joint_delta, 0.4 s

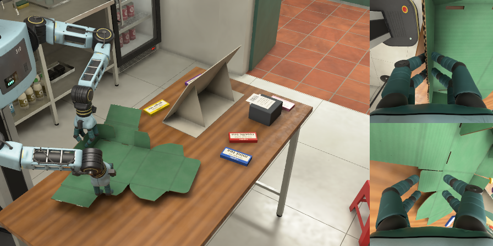R joints 70 41 -82 65 106 -74 -89, 552 -200 871, -8 44 -89, -26 85 45, 45, tips 19 -30 131, 19 30 131, -19 31 131, -19 -30 131. L joints 78 27 -104 111 -108 69 88, 362 15 842, 0 -13 -99, 100 0 0, 0, tips 19 5 130, 19 -7 130, -19 -7 131, -19 6 130. Torso joints 714. Base. Camera 1140 -1170 1984, -23 76 -61, 96 29 0

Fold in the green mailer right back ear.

R433484526426532569555501i500501499m500499500r500500500 L499502501500501498498500t500475484i500539466m500539466r500462467 B500500500
